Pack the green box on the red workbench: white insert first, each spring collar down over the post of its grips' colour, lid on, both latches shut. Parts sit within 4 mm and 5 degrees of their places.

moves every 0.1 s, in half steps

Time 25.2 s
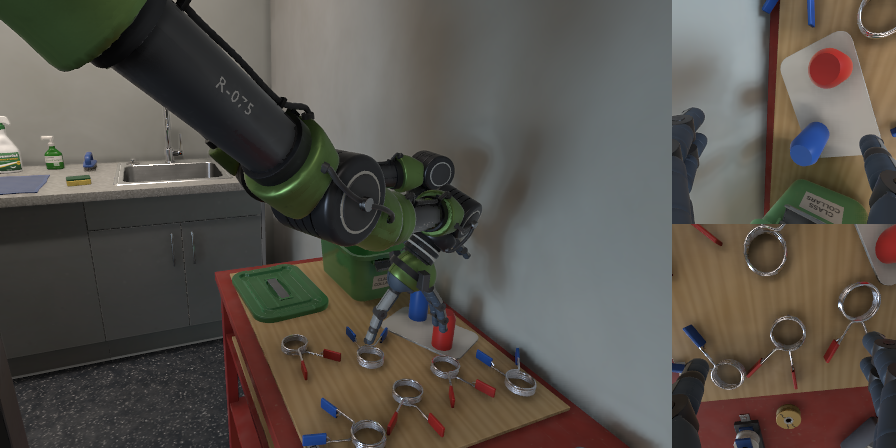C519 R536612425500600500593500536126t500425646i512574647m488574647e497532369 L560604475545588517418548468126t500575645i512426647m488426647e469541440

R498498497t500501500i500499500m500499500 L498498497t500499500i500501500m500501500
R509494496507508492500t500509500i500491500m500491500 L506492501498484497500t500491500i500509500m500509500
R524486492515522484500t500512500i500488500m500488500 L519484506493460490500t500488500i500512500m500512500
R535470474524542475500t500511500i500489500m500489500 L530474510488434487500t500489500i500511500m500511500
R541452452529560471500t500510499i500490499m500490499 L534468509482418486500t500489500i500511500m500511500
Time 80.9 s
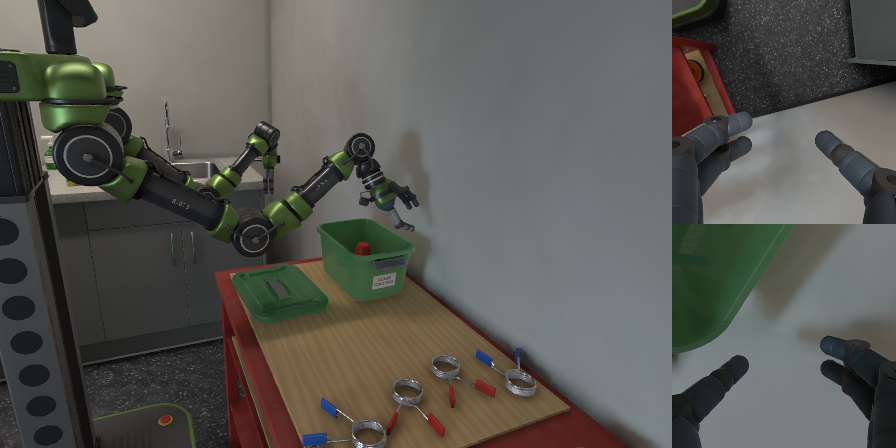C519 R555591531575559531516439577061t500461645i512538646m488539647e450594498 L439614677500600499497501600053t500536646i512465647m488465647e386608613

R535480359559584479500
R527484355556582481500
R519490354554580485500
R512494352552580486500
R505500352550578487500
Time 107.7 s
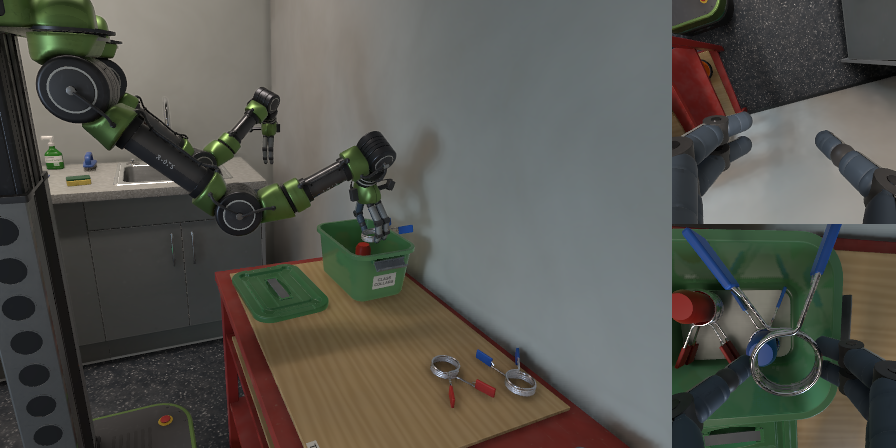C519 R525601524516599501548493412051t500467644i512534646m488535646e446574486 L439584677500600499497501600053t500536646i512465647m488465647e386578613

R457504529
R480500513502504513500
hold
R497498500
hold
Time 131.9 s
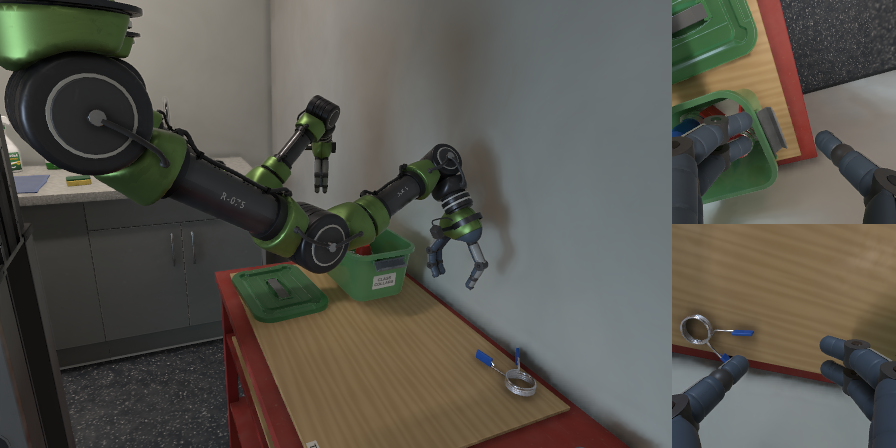C519 R567601460500600500432500573061t500461645i512538646m488539646e490565419 L492584578500600499497501600053t500536646i512465647m488465647e439578514

R569540404500424500500
R581546388500412500500
R588548380502406499500
R588546380502406499500
R586544384500410497500
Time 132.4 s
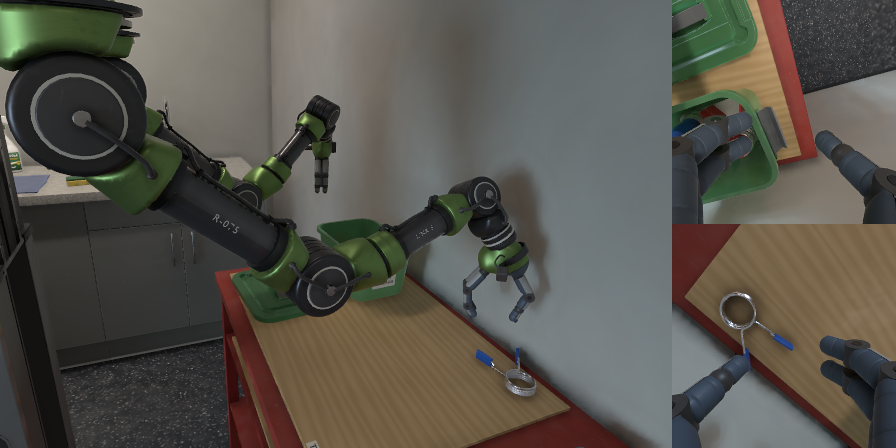C519 R581610441499600500404499528061t500461645i512538646m488539646e492574403 L492583578500600499497501600053t500536646i512465647m488465647e439578514

R572538402500424497500
R554528425502442496500
R531518452500464497500
hold
hold
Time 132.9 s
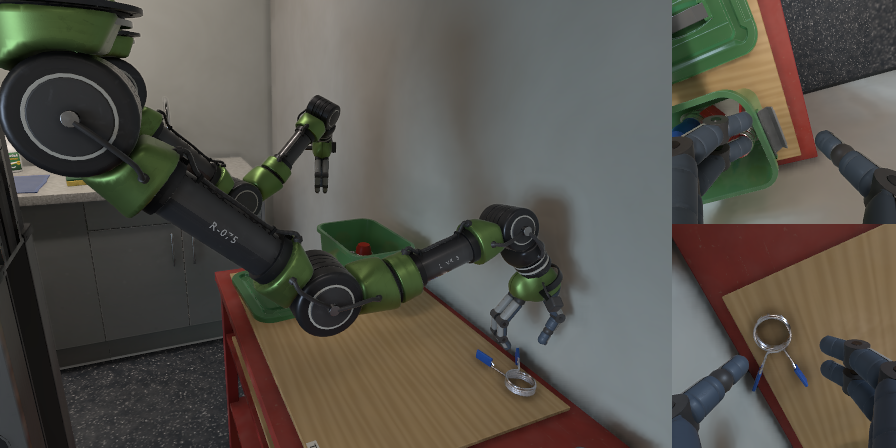C519 R592616427500600500400500490061t500461645i512538646m488539646e495576394 L492583578500600499497501600053t500536646i512465647m488465647e439578514

R499498496502498499500
R499498498
hold
R500504500500500500500t500496501i500504501m500504501
R505528504t500494501i500506501m500505501
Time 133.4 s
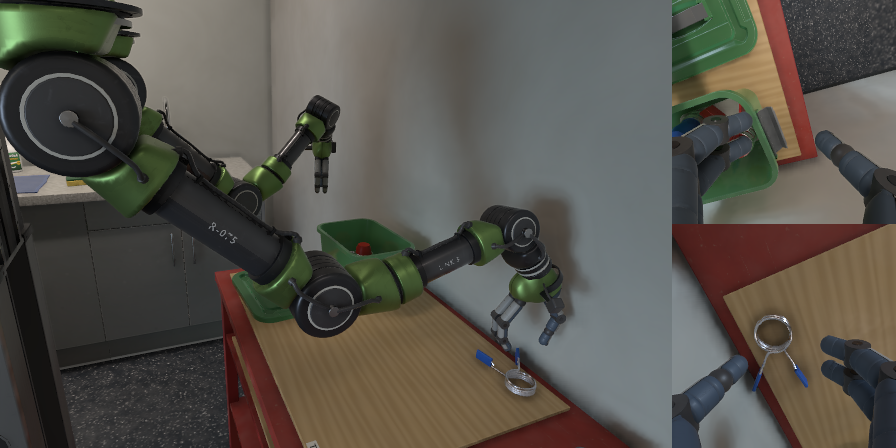C519 R592616426500600500401500489064t500459645i512540647m488540647e495576393 L492583578500600499497501600053t500536646i512465647m488465647e439578514

R514556509m500505500
R521586515t500497500i500503500
R522600516500498500500
R517596512
R510582507
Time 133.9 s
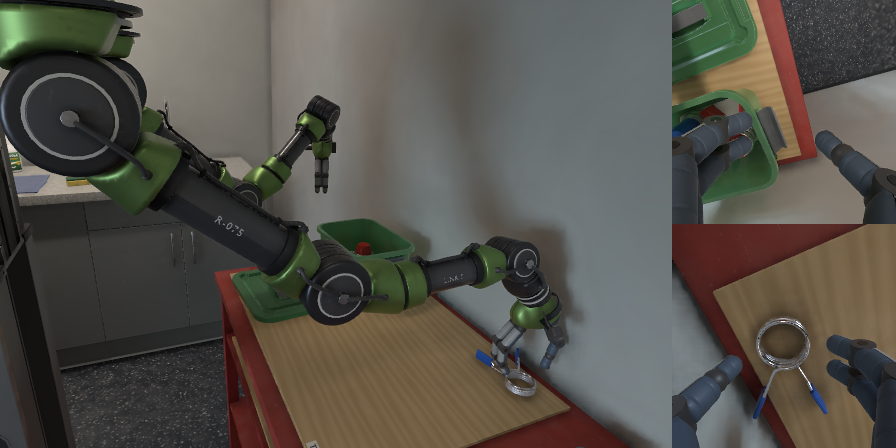C519 R596631429499600500401499489072t500455646i512544647m488544646e498572395 L492584578500600499497501600053t500536646i512465647m488465647e439578514

R504566502
R500554500
R496536498
hold
hold
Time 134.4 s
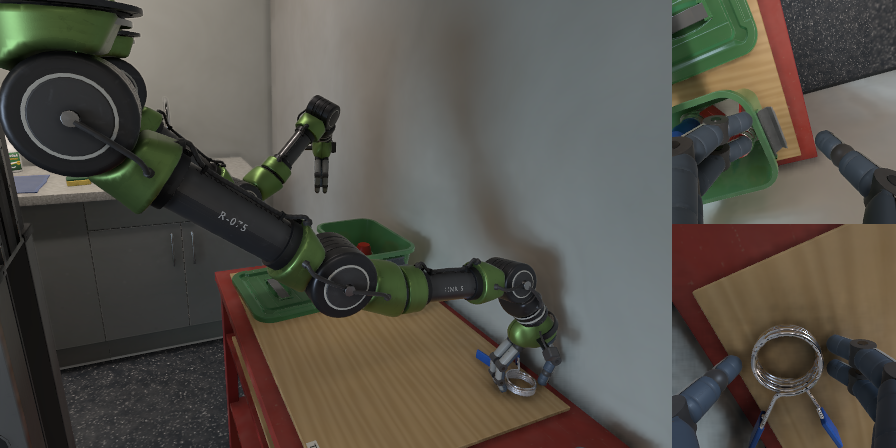C519 R597642430500600500401500488072t500455646i512544647m488544646e500570396 L492583578500600499497501600053t500536646i512465647m488465647e439578514

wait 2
Rt500508500i500492500m500491500
Rt500512500i500488500m500488500
Rt500512500m500488500
Rt500505500i500490500m500495500
Rt500501500i500499500m500499500
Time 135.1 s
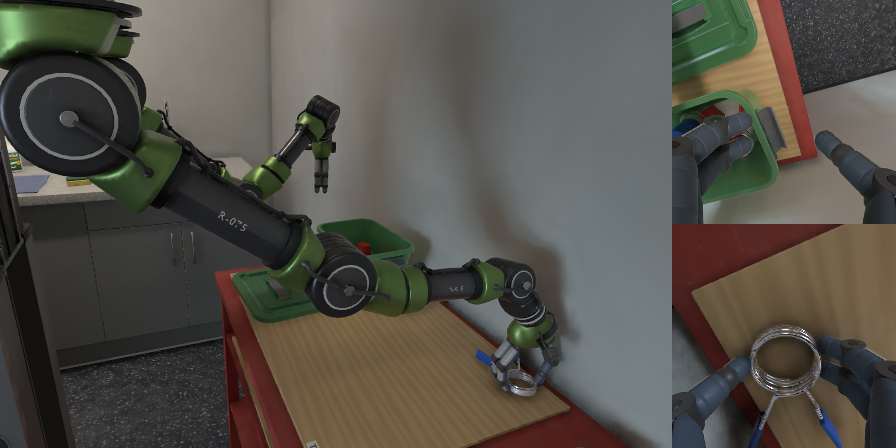C519 R597642430500600500401500488054t500464646i512536647m488535647e500570396 L492583578500600499497501600053t500536646i512465647m488465647e439578514

Rt500510498i500493499m500493499
Rt500520494i500486497m500485497
Rt500527491i500480495m500480495
R499484498t500525492i500479495m500479495
R498456497i500478495m500477495
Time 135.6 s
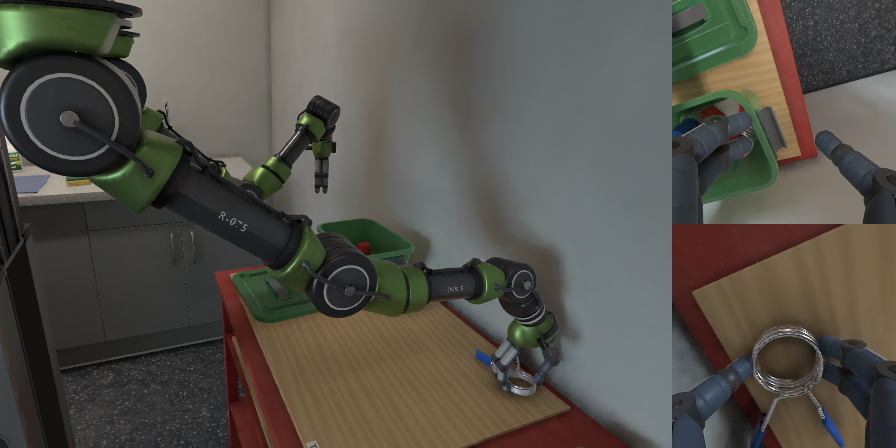C519 R597641430500600500401500488051t500468645i512536647m488535647e500570396 L492584578500600499497501600053t500536646i512465647m488465647e439578514

R487426500502506499500
R468404501502518496500
R444392514504542495500
R420386530508574491500
R403382547513600490500
